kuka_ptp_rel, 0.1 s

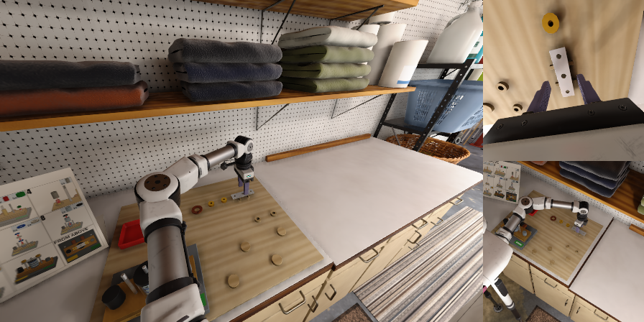R joints -11 102 96 74 77 87 27, 791 -270 60, 0 0 -100, 100 1 0, 52. Torso joints 674. Base. Camera 253 -35 556, 79 -33 -51, -39 -92 0

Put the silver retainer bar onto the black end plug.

PTP_REL {A1 0.03, A2 -0.28, A3 0.17, A4 -0.06, A5 0.22, A6 -0.23, A7 0.06}
